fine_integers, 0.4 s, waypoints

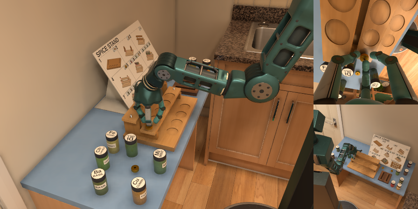R 498 -109 95, 0 -1 -100, -85 53 0, 20, tips 0 -25 156, 18 11 155, -7 4 146. Base. Camera 446 626 680, 3 -82 -57, -100 -2 -3
49805,-10917,9524,15152,-27465,65,1979,0,-2538,15560,1828,1055,15491,-702,405,14628,0,0,0

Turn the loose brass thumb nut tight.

50022,-10824,8524,14647,-27677,35,2237,0,-2931,15612,1823,995,15480,-741,412,14717,-3,0,4
